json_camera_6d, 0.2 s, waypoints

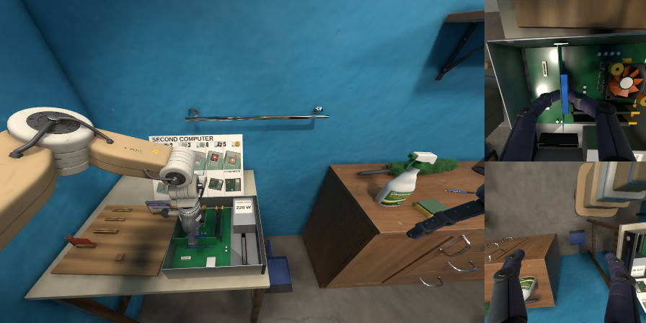R 393 136 291, 0 80 60, -99 -7 9, 126, tips 0 -74 146, 0 74 147. L -159 258 555, -4 82 57, -5 -57 82, 5, tips 0 10 145, 0 -12 146. Base. Camera 1393, 0 -80 -61
{"right": {"position": [0.393, 0.136, 0.291], "rotation": [-0.113, 0.600, -0.792, -0.994, -0.068, 0.091], "gripper": 0.126, "thumb": [0.000, -0.074, 0.146], "index": [0.000, 0.074, 0.147]}, "left": {"position": [-0.159, 0.258, 0.555], "rotation": [-0.998, -0.007, -0.063, -0.048, -0.571, 0.820], "gripper": 0.005, "thumb": [0.000, 0.010, 0.145], "index": [0.000, -0.012, 0.146]}, "base": [0.000, 0.000, 0.000]}

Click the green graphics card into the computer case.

{"right": {"position": [0.393, 0.136, 0.291], "rotation": [-0.113, 0.600, -0.792, -0.994, -0.066, 0.092], "gripper": 0.126, "thumb": [0.000, -0.074, 0.146], "index": [0.000, 0.074, 0.147]}, "left": {"position": [-0.161, 0.259, 0.556], "rotation": [-0.999, 0.020, -0.041, -0.045, -0.576, 0.816], "gripper": 0.000, "thumb": [0.000, -0.011, 0.133], "index": [0.000, 0.022, 0.126]}, "base": [0.000, 0.000, 0.000]}
